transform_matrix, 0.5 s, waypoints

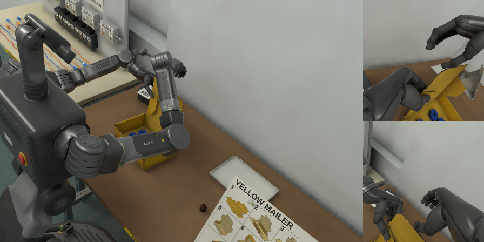R 601 64 284, 17 19 -97, 94 25 21, 49, tips 15 15 124, 21 79 125, 5 79 126, -13 80 121, -27 82 109. L 554 92 190, -40 -80 -45, -91 39 11, 1, tips 15 -30 124, 21 -46 124, 4 -45 124, -13 -47 122, -27 -49 109. Base. Camera -321 -838 1171, 57 49 -66, 73 -68 12
right matrix: -0.281 0.945 0.170 0.601 0.950 0.250 0.185 0.064 0.133 0.213 -0.968 0.284; gripper: 0.049; thumb: 0.015 0.015 0.124; index: 0.021 0.079 0.125; middle: 0.005 0.079 0.126; ring: -0.013 0.080 0.121; little: -0.027 0.082 0.109
left matrix: -0.092 -0.913 -0.397 0.554 -0.454 0.393 -0.799 0.092 0.886 0.107 -0.451 0.190; gripper: 0.001; thumb: 0.015 -0.030 0.124; index: 0.021 -0.046 0.124; middle: 0.004 -0.045 0.124; ring: -0.013 -0.047 0.122; little: -0.027 -0.049 0.109
base: 0.000 0.000 0.000

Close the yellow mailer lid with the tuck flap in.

right matrix: -0.284 0.938 0.197 0.543 0.949 0.247 0.195 0.063 0.134 0.243 -0.961 0.270; gripper: 0.051; thumb: 0.015 0.013 0.124; index: 0.022 0.079 0.125; little: -0.028 0.081 0.109
left matrix: -0.093 -0.912 -0.399 0.554 -0.458 0.395 -0.796 0.092 0.884 0.109 -0.455 0.186; gripper: 0.000; thumb: 0.011 -0.064 0.109; index: 0.018 -0.023 0.110; middle: 0.005 -0.036 0.119
